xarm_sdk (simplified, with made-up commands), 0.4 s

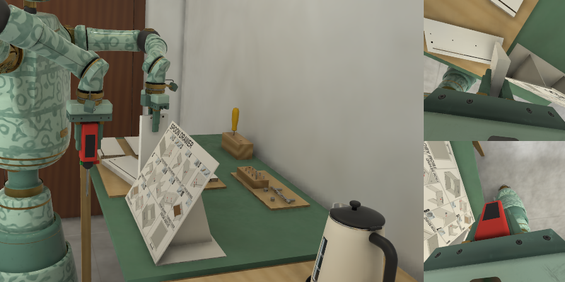R 328 -272 251, -5 5 -100, -85 -53 2, 42. L 435 59 224, -1 -1 -100, 67 -74 0, 15. Base. Camera 756 -1460 644, -8 96 -28, 99 10 7
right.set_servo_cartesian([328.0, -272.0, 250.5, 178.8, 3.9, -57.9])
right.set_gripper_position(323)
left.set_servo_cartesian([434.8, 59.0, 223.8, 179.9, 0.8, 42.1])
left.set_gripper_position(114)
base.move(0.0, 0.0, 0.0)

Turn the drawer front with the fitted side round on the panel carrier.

right.set_servo_cartesian([328.3, -271.7, 251.4, 178.7, 3.9, -57.9])
right.set_gripper_position(246)
left.set_servo_cartesian([477.2, 99.3, 222.5, 180.0, 0.0, 51.2])
left.set_gripper_position(0)
base.move(0.0, 0.1, 0.0)
